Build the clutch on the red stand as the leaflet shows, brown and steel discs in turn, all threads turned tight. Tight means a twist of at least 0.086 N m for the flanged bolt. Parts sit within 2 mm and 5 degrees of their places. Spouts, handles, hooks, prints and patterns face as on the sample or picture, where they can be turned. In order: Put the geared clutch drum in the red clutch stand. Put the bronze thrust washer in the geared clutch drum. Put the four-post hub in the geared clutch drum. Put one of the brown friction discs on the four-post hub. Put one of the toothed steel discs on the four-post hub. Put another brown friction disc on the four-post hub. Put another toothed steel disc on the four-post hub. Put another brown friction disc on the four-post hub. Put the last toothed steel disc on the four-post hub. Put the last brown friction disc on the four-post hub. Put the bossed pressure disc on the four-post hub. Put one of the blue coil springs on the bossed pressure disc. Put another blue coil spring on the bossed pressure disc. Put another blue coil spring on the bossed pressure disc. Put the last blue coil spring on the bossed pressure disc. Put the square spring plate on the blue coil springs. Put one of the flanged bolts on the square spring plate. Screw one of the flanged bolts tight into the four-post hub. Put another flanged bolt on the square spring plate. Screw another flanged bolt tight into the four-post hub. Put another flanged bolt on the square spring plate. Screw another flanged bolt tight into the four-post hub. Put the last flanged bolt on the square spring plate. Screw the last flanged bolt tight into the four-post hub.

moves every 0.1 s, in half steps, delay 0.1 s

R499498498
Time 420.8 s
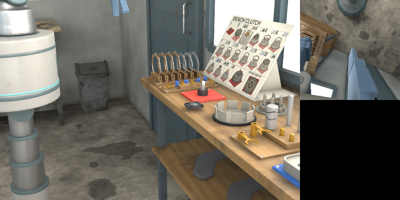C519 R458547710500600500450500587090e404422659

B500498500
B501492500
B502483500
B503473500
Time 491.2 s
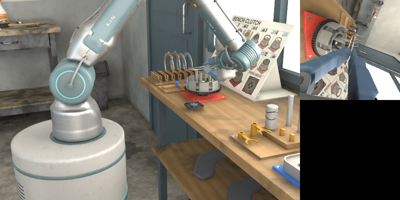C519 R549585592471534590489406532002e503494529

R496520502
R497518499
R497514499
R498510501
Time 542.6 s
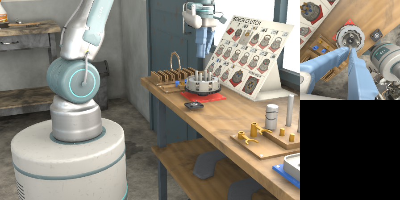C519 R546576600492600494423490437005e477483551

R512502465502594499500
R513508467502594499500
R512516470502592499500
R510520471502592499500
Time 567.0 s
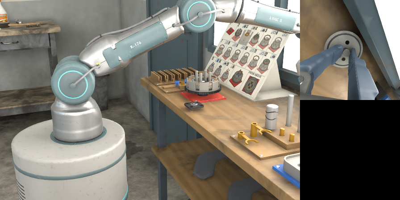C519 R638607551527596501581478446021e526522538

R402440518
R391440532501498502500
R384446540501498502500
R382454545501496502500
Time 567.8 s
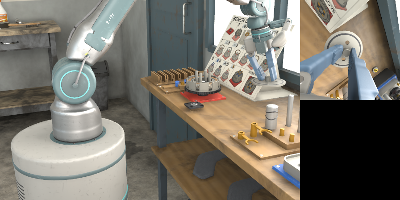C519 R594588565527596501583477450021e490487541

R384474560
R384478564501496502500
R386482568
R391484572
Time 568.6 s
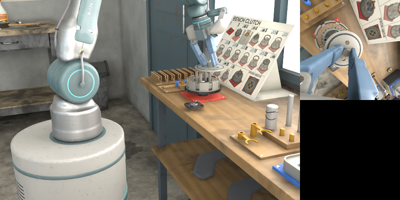C519 R552582592527596502585477453021e465477543

R487508524
R495506509
hold
hold
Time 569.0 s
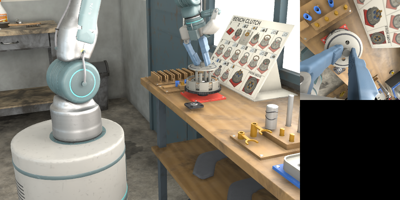C519 R550583597527596502585477453021e465477544

hold
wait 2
R501498497
hold
hold
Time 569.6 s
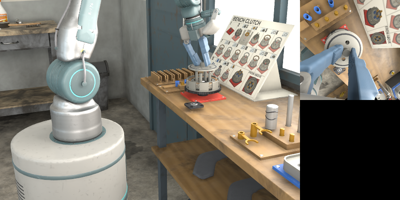C519 R550584596527596502585478453021e465477544

hold
R500506500
R498516501502498499500
R497520499
R496514497
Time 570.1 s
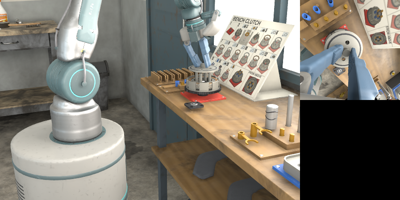C519 R550586597527596503586477453021e466478545

hold
R499500498
hold
hold
R497498499500500500510
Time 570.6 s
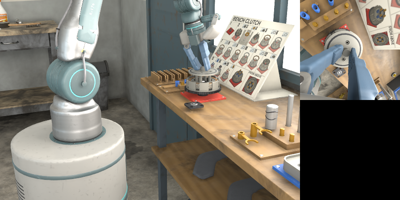C519 R550588597527596503586477453021e467478545

R497498499500500500507
hold
hold
R499496498
R501486497
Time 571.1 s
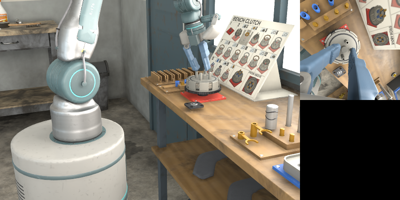C519 R550588597527596503586477453028e467478545

R502476499
R503474510
R505480529501500502500
R509488556499498507500
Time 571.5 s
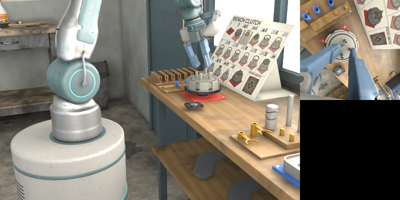C519 R551584598527596503586478453028e467478545

R514494580499496512500
R517504600497494517500
R520514610496494520500
R519530613496492520500
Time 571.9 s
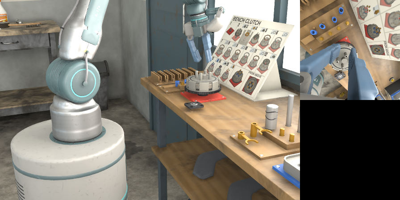C519 R554584616517599502589485456028e478486559

R516544608496492520500
R512558590498492519500
R511568570499494516500
R507560543500496509500
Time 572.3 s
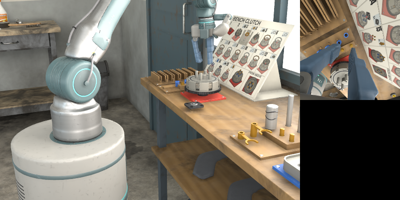C519 R557594637503600499592497462028e491502576

R505544524500498504500
R500520509
hold
R498498496
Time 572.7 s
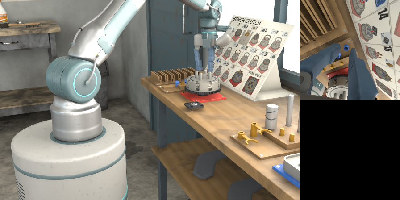C519 R558602642499600498593500463028e494507579

hold
hold
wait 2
R500496496
hold
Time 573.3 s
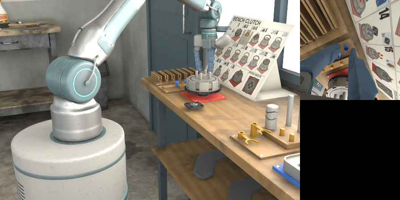C519 R558602642500600499593500463028e494507579

hold
hold
R499512498501500502500
R497526499
R499532498
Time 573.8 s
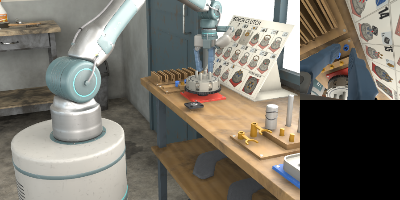C519 R559604642499600499593501463028e495508580

R497528499500498500500
R496520497
R495514498
hold
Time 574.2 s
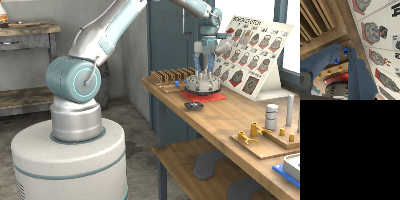C519 R558610642499600499593501464028e496510581

hold
hold
R499498498500500500472
hold
hold
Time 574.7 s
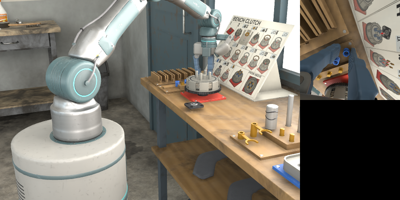C519 R558611642499600498593501463024e496510581

hold
hold
hold
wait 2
R499472494
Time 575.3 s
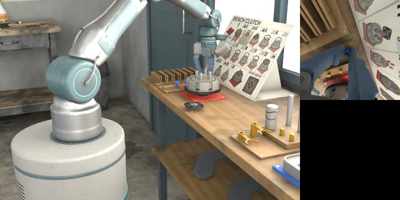C519 R558611642499600498593501464016e496510581

R498444487500502500500
R499416470
R497406453500504500500
R496404431500506500500
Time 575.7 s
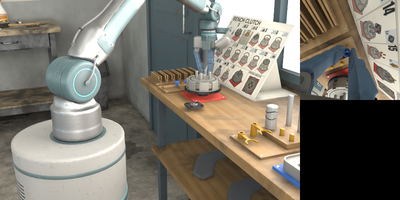C519 R558599638499600499593500463016e492502575

R494414414498506501500
R495432396498506501500
R495450387498506501500
R494470381500506500500
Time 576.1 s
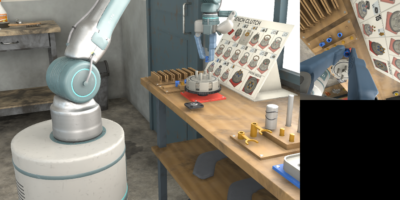C519 R557583620499600499591500459016e485490561

R493486384498506501500
R492504400
R493514421498502501500
R497522453
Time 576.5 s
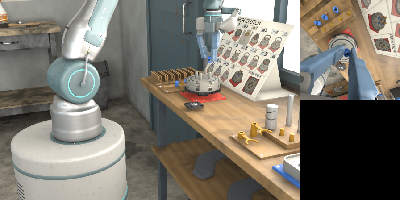C519 R555582598498600499590501456016e480484550

R498520477
R498514492
R496504497499500498500
hold
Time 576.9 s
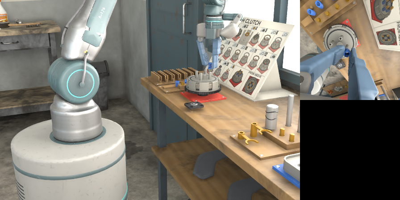C519 R555586594498600499589501455016e481484549

hold
hold
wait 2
R498498501
hold
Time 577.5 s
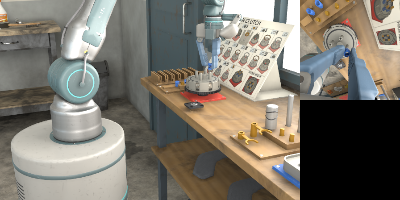C519 R555585594499600498589500455016e480484549

hold
hold
R497502499497500495500
R498508501496500491500
R498512501497500493500
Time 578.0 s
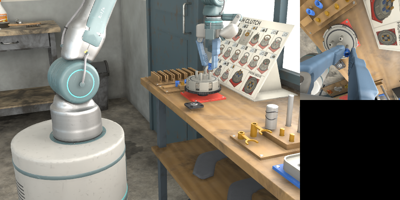C519 R555586594501600497589498455016e480484550

R497516499
R499522498
R499526498
R499524498
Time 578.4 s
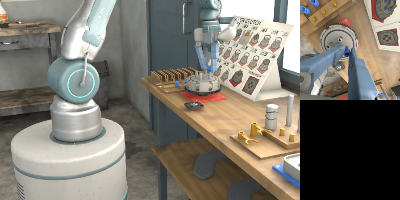C519 R555590594503600496589495455016e481484551

R497518499
R497510499
R497502499499500498500
hold
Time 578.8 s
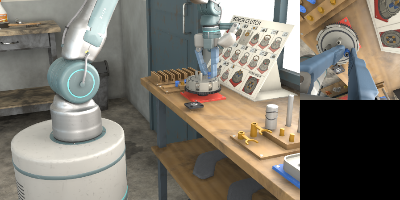C519 R555594594503600496589495455016e482485551

hold
R499500498500500500510
R499500498500500500505
hold
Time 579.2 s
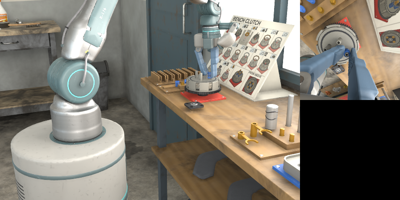C519 R555594594504600496589495455020e481485551

hold
R496502500
R499488498
R502474499
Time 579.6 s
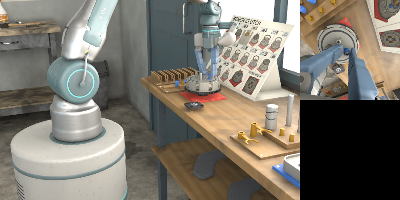C519 R555593594503600496589495455021e481485551

R500462504500498500500
R497460512500496500500
R494464538500486500500
R491474564501474502500
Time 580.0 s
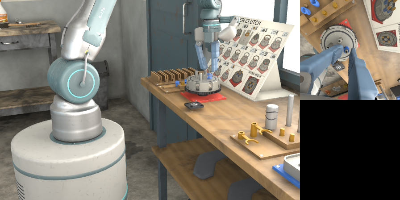C519 R555587596503600496590495457021e480484552

R488488595502460504500
R485502612502446504500
R482522620502438504500
R483538612502436504500
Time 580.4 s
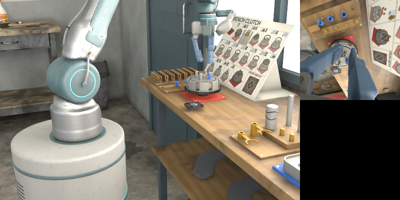C519 R553585616502600497599497488021e483490562

R486558595502442504500
R489568574504452503500
R491562546504468503500
R496546524503480501500
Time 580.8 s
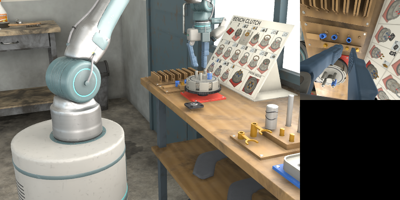C519 R550598635500600498597500526021e488499574

R499524507
hold
hold
hold
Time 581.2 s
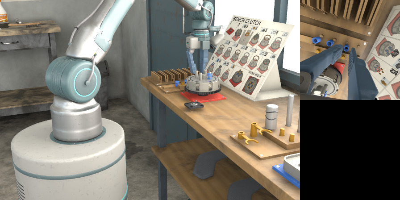C519 R550603637500600499595500532021e489500575

hold
hold
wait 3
R498510496500500500505
R498524496
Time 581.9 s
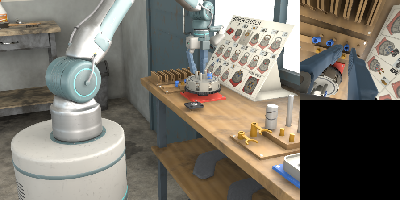C519 R550603637500600499595500531021e489500575

R498532496
R499528498
R498520496
R496512497
